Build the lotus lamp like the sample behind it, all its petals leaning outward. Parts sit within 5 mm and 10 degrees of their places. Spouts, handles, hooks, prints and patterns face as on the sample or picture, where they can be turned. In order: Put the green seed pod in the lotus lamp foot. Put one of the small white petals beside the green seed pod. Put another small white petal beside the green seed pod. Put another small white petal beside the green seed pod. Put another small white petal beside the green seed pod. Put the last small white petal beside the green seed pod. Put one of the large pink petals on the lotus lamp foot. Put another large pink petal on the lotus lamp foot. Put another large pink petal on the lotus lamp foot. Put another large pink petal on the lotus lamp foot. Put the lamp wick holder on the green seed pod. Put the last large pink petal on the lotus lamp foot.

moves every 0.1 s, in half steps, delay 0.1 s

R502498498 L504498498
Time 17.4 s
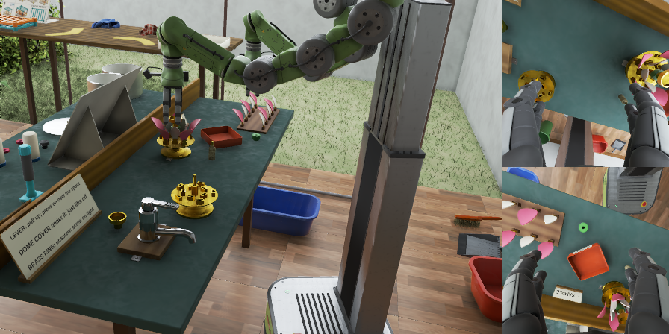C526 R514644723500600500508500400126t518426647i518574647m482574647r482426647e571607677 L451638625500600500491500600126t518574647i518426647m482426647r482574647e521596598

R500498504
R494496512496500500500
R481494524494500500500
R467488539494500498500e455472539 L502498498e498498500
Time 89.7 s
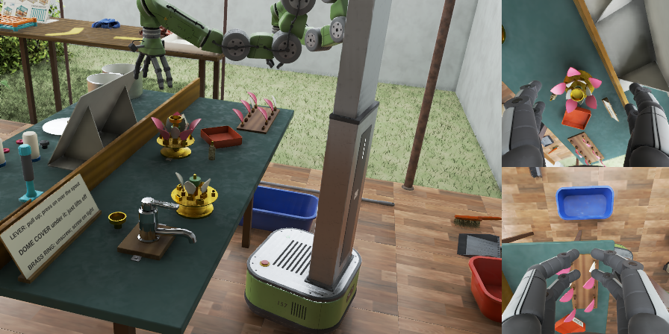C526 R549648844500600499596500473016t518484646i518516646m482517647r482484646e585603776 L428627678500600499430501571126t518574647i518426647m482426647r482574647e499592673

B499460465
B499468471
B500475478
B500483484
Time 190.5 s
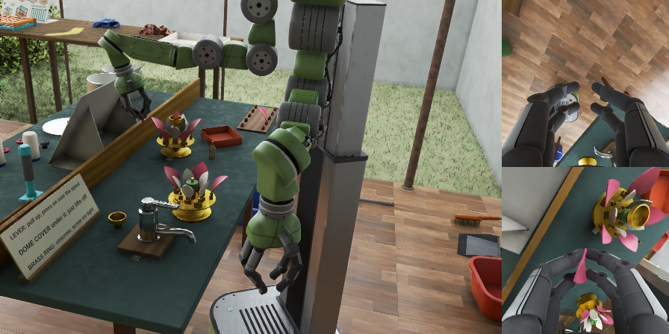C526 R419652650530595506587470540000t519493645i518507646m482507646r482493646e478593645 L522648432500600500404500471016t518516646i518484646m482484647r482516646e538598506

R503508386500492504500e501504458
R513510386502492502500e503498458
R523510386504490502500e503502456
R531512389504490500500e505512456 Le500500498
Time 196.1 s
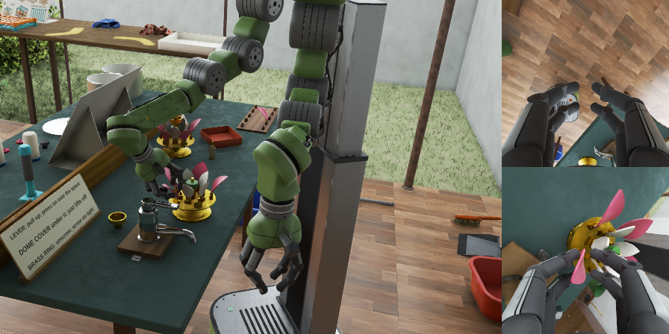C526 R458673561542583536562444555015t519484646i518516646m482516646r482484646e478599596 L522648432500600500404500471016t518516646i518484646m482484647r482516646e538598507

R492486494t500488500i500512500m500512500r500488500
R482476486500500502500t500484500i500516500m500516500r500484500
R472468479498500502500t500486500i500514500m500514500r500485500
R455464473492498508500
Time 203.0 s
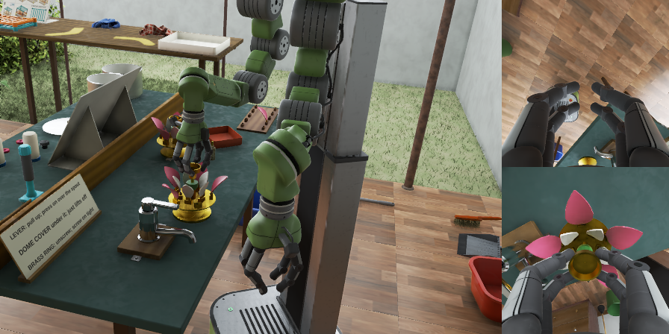C526 R472662573500600500560500580029t519477646i518522645m482522646r482477646e512618637 L522648432500600500404500471016t518516646i518484646m482484647r482516646e538597507

R502510502
R502510502
R502508502
R502508502
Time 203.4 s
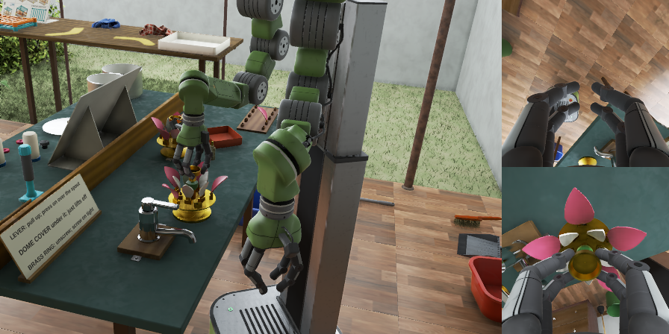C526 R472664573500600500560500580029t519477646i518522645m482522646r482477646e512619637 L522648432500600500404500471016t518516646i518484646m482484647r482516646e538597507

R502508502
R502506502
hold
hold
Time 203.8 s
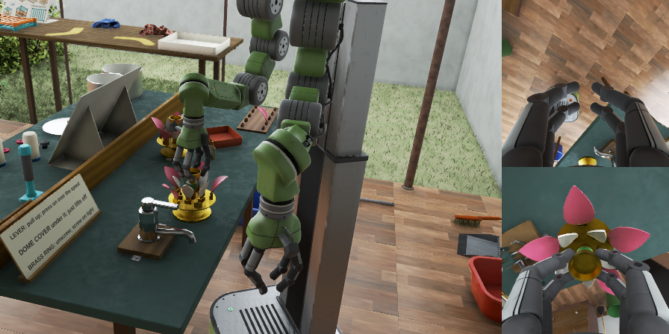C526 R472666573500600500560500580029t519477646i518522645m482522646r482478646e512619637 L522648432500600500404500471016t518516646i518484646m482484647r482516646e538597507

Rt500508497i500488496m500488496r500512496
Rt500502499i500496499m500496499r500504499
Rt500499500i500501500m500501500r500499500
Rt500499500i500501500m500501500r500499500
Rt500498500i500501500m500502500r500498500
Rt500498500i500502500m500502500r500498500
Rt499494500i500506500m500508500r500493500
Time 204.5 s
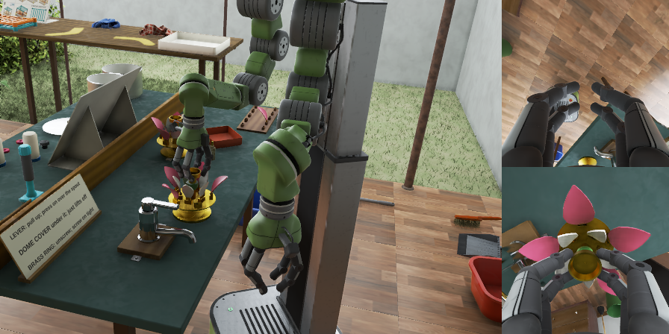C526 R472666573500600500560500580035t519474646i518525646m482525646r482475646e512619637 L522648432500600500404500471016t518516646i518484646m482484647r482516646e538597506

R500500504t499490500i500510500m500510500r500491500
Rt499493500m500508500
Rt500497501i500504501
Rr500498501
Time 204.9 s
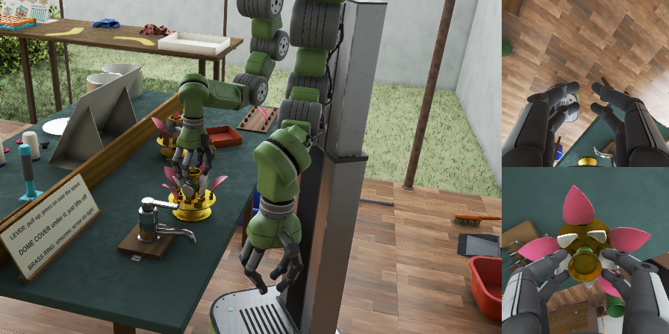C526 R472666573500600500560500580052t518465646i518534646m482534646r482467646e512619637 L522648432500600500404500471016t518516646i518484646m482484647r482516646e538597507

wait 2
R502488502t500504500i500497500m500497501r500503500
R502476502t500509500i500491500m500491501r500509500
R498466504500502500500t500513500i500488500m500488500r500512500
R494464508500506500500t500513500i500488500m500487500r500512500
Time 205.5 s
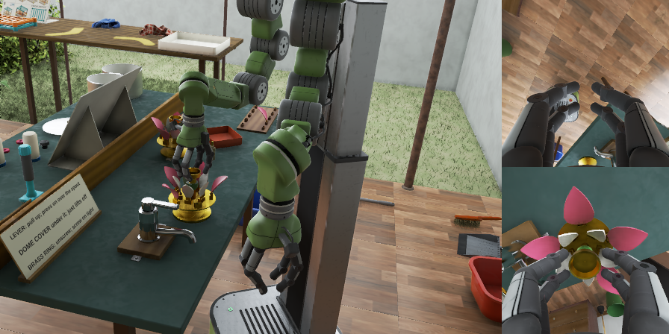C526 R472664573500600500560500580046t519470647i518531647m482531647r482468647e512619637 L522648432500600500404500471016t518516646i518484646m482484647r482516646e538597507

R484470516502514498500t500506500i500493500m500493500r500511500
R475480523502522496500t500505500i500494500m500494500r500506500
R465490531504530494500t500503499i500497499m500497499r500502499
R457496537504534492500t500508498i500491497m500491497r500508497
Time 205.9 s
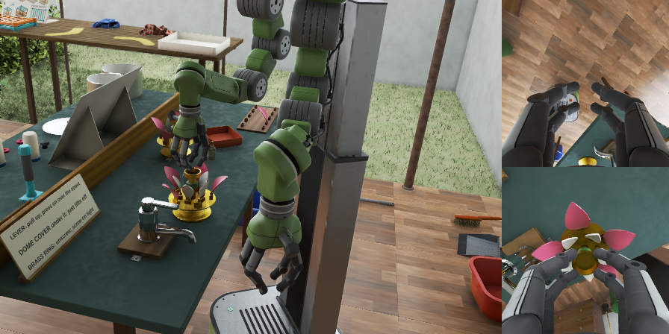C526 R469658575502600501567498574023t519481647i518520647m482520647r482481647e511616636 L522648432500600500404500471016t518516646i518484646m482484647r482516646e538597507

R451498541506538492500t500502499i500498499m500497499r500503499e484482494
R451502543506538494500t500505499i500492498m500492498r500509498
R451504541508538496500t500497501i500502501m500502501r500498501
R455508541508538494500
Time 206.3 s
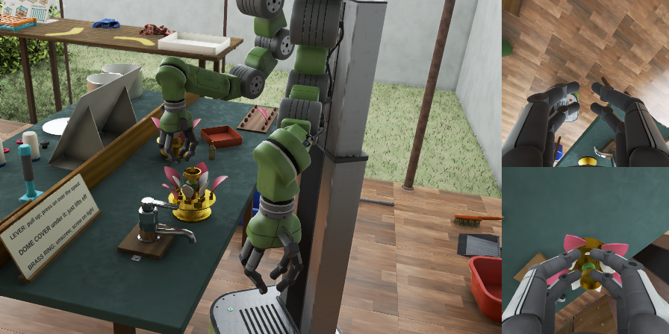C526 R460658583508600503584492554011t519487646i518514645m482514645r482487645e508613635 L522648432500600500404500471016t518516646i518484646m482484647r482516646e538596507

R453506541508540494500i500504502m500504502r500495502
R453508541508540496500
R453510543508538496500
R455510543508538496500
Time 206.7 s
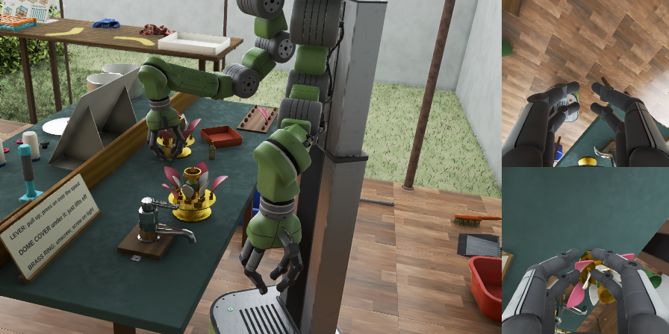C526 R451659591513599506595486528017t519484646i518516647m482516647r482484647e503612634 L522648432500600500404500471016t518516646i518484646m482484647r482516646e538596507

R457508545508538496500
R459506547508540496500
R463506549508538498500
R465506551510538498500
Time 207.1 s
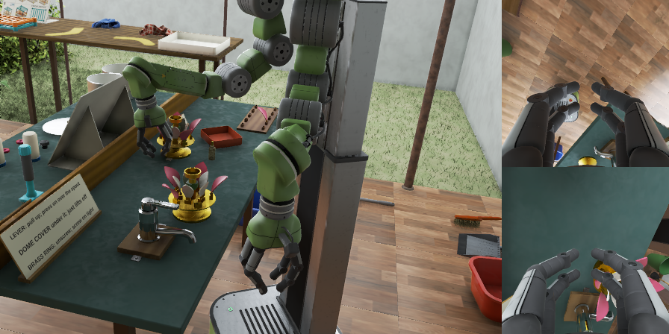C526 R442661600519598506598481501017t519484646i518517647m482516647r482483647e497611633 L522648432500600500404500471016t518516646i518484646m482484647r482516646e538596507

R467506553510538496500
R469504555510540496500
R473504559510538498500
R477502559508538498500
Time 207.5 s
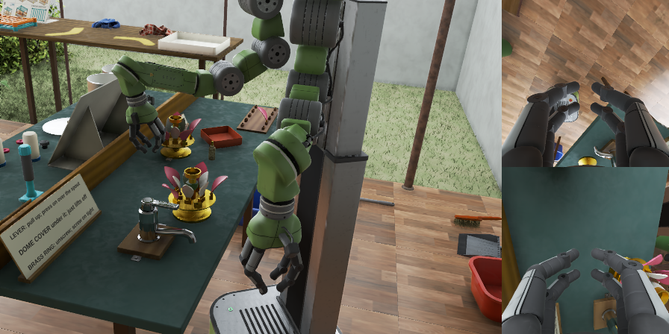C526 R435663611524597507594479472017t519484646i518517647m482516647r482483647e492611634 L522648432500600500404500471016t518516646i518484646m482484647r482516646e538596507

R479502562508538498500
R481500564510540498500
R483500566510538496500
R484500568510538496500
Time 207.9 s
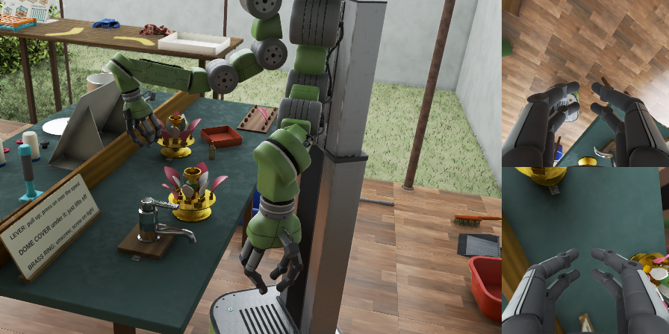C526 R430663623527596506582480446017t519484646i518517647m482516647r482483647e488610637 L522648432500600500404500471016t518516646i518484646m482484647r482516646e538596507

R486500570510538498500
R490498572510538498500
R492496574510538498500
R494496576510538496500
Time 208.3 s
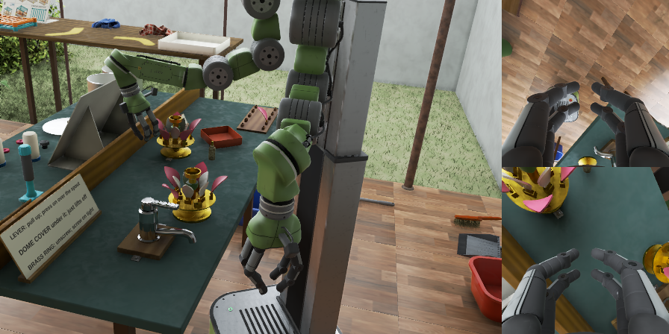C526 R428663637531595504564482425017t519484646i518517647m482516647r482483647e485608641 L522648432500600500404500471016t518516646i518484646m482484647r482516646e538596507

R498496578510538496500
R500496580510538496500
R502496580510538496500
R504494582512538496500
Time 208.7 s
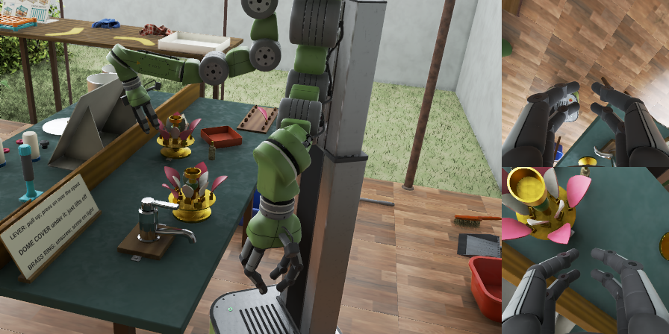C526 R427663653535594501540486409017t519484646i518517647m482516647r482483647e483606646 L522648432500600500404500471016t518516646i518484646m482484647r482516646e538596507

R508494582512538496500
R510494582512538496500
R514496582512538496500
R518496582512538494500
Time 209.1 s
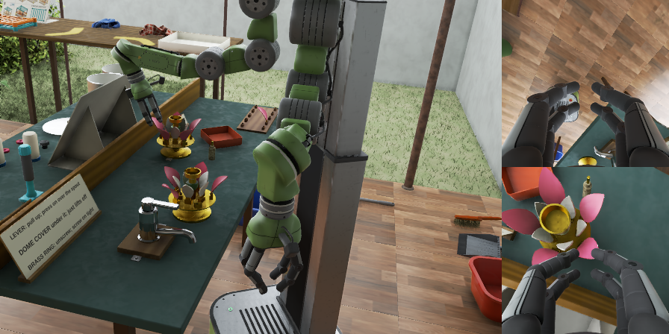C526 R429662669538593498513493401017t519484646i518517647m482516647r482483647e480603652 L522648432500600500404500471016t518516646i518484646m482484647r482516646e538596507

R520496580512538494500
R524496581512538494500
R528496581512536494500
R530496581514536494500
